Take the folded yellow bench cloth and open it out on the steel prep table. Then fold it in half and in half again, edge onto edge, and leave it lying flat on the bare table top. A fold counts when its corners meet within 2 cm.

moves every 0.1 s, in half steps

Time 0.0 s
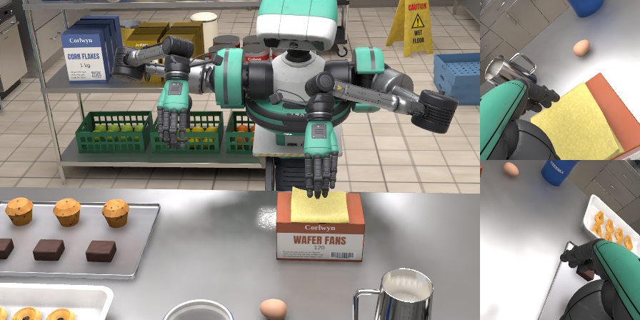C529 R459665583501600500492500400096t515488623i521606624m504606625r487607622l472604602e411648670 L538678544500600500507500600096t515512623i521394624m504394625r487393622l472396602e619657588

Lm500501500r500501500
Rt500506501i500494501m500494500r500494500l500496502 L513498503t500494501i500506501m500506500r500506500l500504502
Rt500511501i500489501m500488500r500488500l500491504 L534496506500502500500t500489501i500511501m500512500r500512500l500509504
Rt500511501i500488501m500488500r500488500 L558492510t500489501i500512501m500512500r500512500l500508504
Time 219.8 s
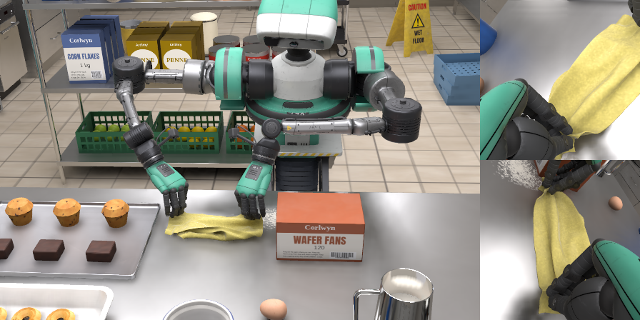C529 R452715571505600492571491430000t513540625i522549625m504550625r487551621l472553609e410656669 L500710558503600505550495586000t514462625i520448626m504450625r488453622l472451609e597661584

R500520500500524500500t502512497i500496498m500495499r500496500l500496500
R500516500500512500500t502516495i499494497m500493498
hold
R500512500
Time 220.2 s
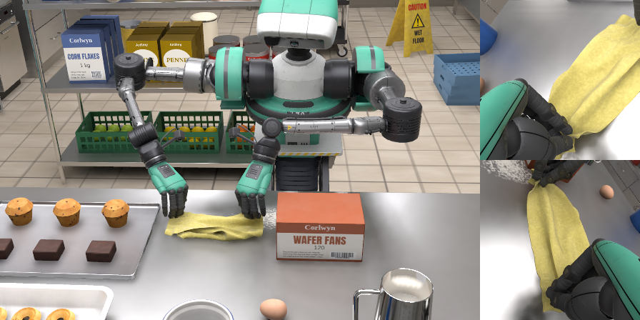C529 R452716571504600492565491424000t512543624i522547624m503548626r487547621l472549609e410655671 L500710558503600504550495586000t514462625i520448626m504450625r488453622l472451609e597661584

R498508500i499495498
R498506500t504514496
hold
hold
hold
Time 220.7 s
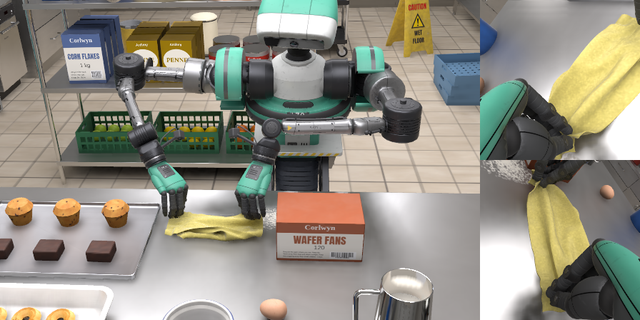C529 R452716571504600492565491424000t512543625i522547625m503549626r487547621l472549609e410654671 L500710558503600505550495586000t514462625i520448626m504450625r488453622l472451609e597661584

R501506498t504512496i499496498m501496498r500501501l500501501 L499500502
R503506495t503501499i500505501m500505500r499509501l498507501 L498500507
R504506493t503488500i501515502m500512500r500514501l499516501 L494500510
R506506492502500501500t502482500i501518502m499518500r500516500l500520500 L494500510
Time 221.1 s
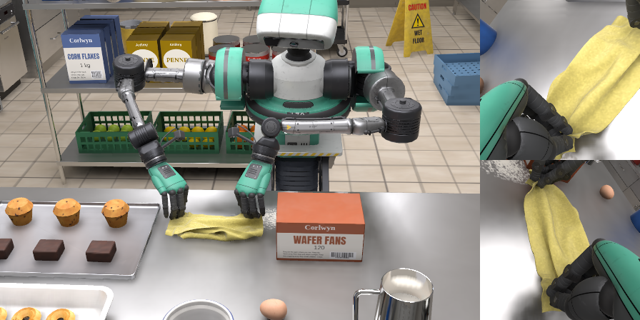C529 R453716571504600492565491424000t513543625i522549625m503551626r487551622l471553610e410655670 L500710559503600504550495586000t514462625i520448626m504450625r488453622l472451609e597661584

R506506492503500503500t503480499i500513499m501515499l501511500 L495500512
R505506495503498503500t502481500i499511499r500509499l501507499 L495500512
R505506495505498503500t502484500l501503499 L495500512
R505504495t501488501i499504500m500502500 L494500510
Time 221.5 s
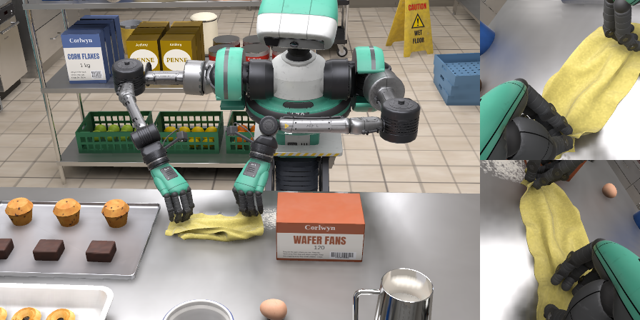C529 R454716569502600494565494424027t515525623i521567625m504567625r487567621l472569609e410658667 L499710562503600504550495586000t514462625i520448626m504450625r488453622l472451609e596661584

R503504495502500501500t501491501 L496500509
R503504497502498501500t500495501i500499500m500501500r500499500l500499500 L496500507
Rt500505500i500497499m500499500r501494500l500494500
Rt500511499i500495499m500498500
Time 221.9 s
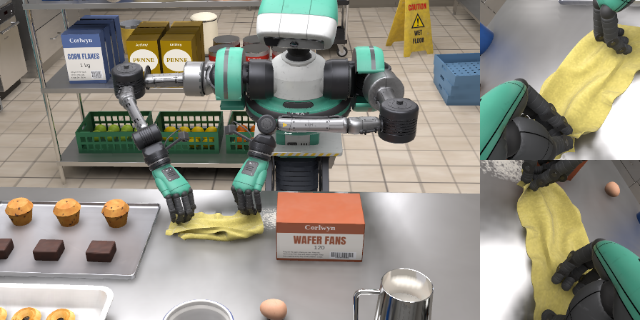C529 R455716568501600496565496424032t515521623i521567625m504567625r487567621l472569609e410660666 L498710563503600504550495586000t514462625i520448626m504450625r488453622l472451609e595661584

R500504500500500500500t501513499i500494499
Rr500499500
Rm500498500r500498500l500498500
Rt500501500r500497500l500497500
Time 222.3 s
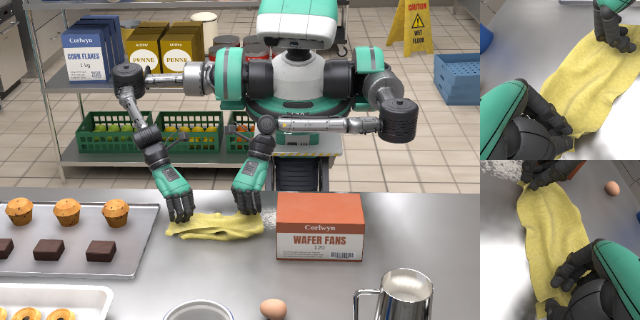C529 R455716568501600496565496424016t516533622i521561624m504565624r488562621l472564609e410660666 L498710563503600505550495586000t514462625i520448626m504450625r488453622l472451609e595661584

Rt499498501
Rt499497501r500498500l500498500
Rr500498500
Rt499496501i500501501l500499500
R500506500
R500508500
Rm500499501l501499500
R498510500t500496501 L500500500
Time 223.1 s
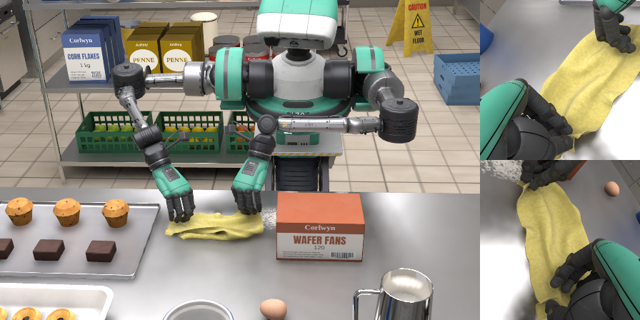C529 R455716568501600496565496424016t515532623i521562625m504564624r488558621l472561609e410660666 L498710563503600504550495586000t514462625i520448626m504450625r488453622l472451609e595661584

hold
R499508502r500499500l500499500
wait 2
R498510500t500498501i500499500
Rt500503500i500497499m500499500
R500512500t500507499i500495499m500498500
Rt500508498i500495498m500497499
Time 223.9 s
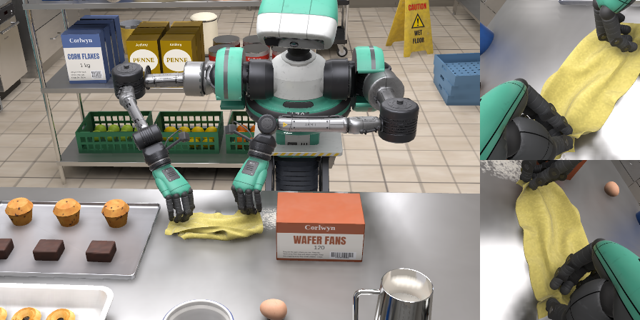C529 R455716568501600496565496424009t516536622i521558624m504561624r488557621l473559609e410660666 L498710563503600504550495586000t514462625i520448626m504450625r488453622l472451609e595661584

R501510498i500496499r500499500l500499500
R501510498500498498500m500498500r500498500l500498500
R500508500
R499508502500500498500
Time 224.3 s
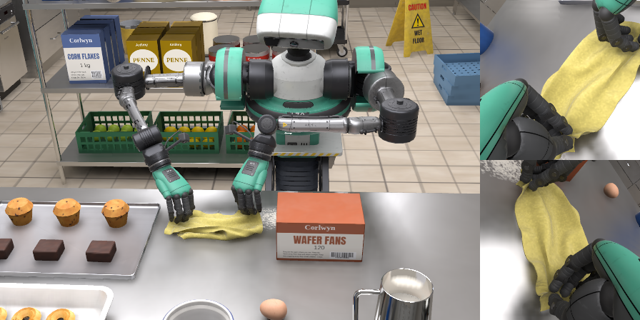C529 R455716568502600495565494424001t516540621i521555623m504557623r488556621l472557609e410660665 L498710563503600504550495586000t514462625i520448626m504450625r488453622l472451609e595661584

Rt500501500i500499500
R500508500500498500500
R500508500500498500500m500500501r500499500l500499500
R498506500t500501500i500499500
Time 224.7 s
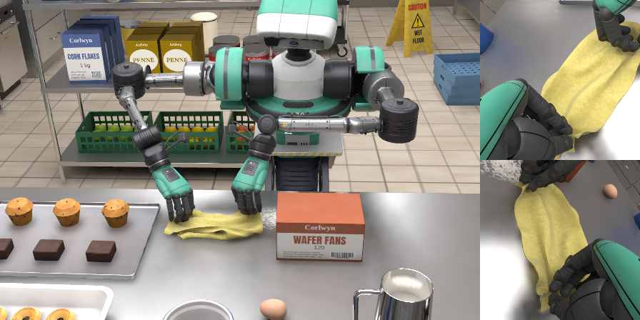C529 R455716568503600494565493424000t516540621i521555623m504557623r488555621l472557609e410660666 L498710563503600504550495586000t514462625i520448626m504450625r488453622l472451609e595661584

R498494500
R500480500t500502500m500500501
R500458500i500498500r500499500l500499500
R500448500m500499500
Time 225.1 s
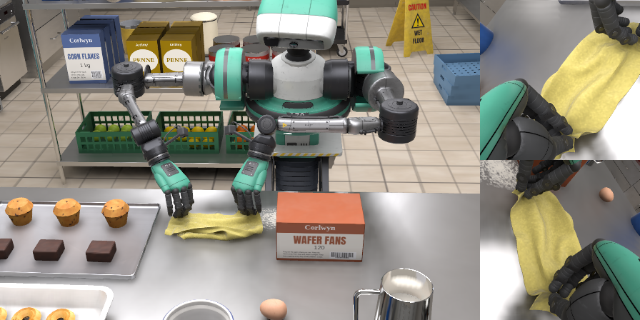C529 R455710568503600494565494425000t516541621i521555624m504557624r488554621l472556609e410659666 L498710563503600505550495586000t514462625i520448626m504450625r488453622l472451609e595661584

R500464500t500503500i500497500m500498500r500498500l500498500
R500486500
Ri499497499
R500500500t501504499i499496499m500498500r500498500l500498500
Ri499495499
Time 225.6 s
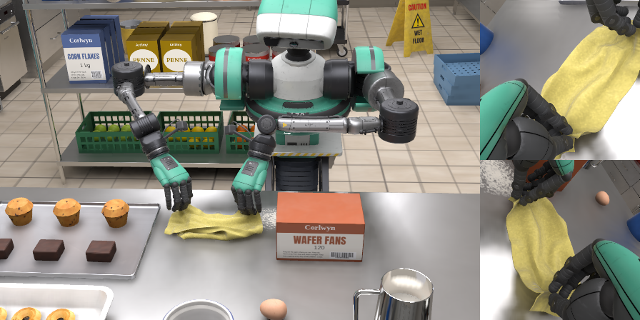C529 R455707568503600494565494425000t515541622i521555625m504555624r488552621l472554609e410659666 L498710563503600505550495586000t514462625i520448626m504450625r488453622l472451609e595661584

R500496500 L500496500498500500500
R500482492498502499500t501505499m500499500r500498500l500499500 L501480494496500501500
R499462480498504499500i500495498m500499499l500499500 L502460483495500503500
R497442470498506499500t501506498 L504438472493500506500
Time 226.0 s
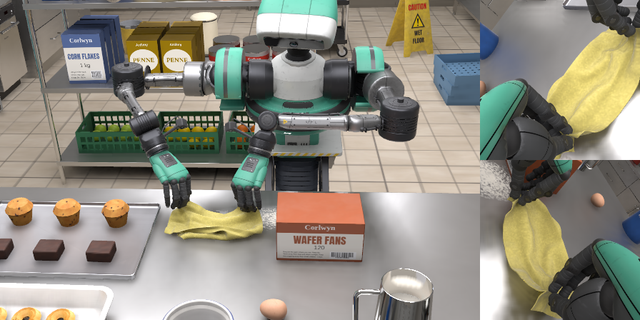C529 R455703566504600493564492424000t515541623i520554625m504553624r488550621l472552609e410660665 L498706561502600502551497586000t514462625i520448626m504450625r488453622l472451609e596659584

R497426462497508497500i500494498m500498500l500499500 L504422466491500506500e509464502
R496420460497510497500 L504414464489500505500e509458504
R496418458497510497500 L504416464489500505500
R497420455495508497500r500499500l500499500 L503416460489500507500
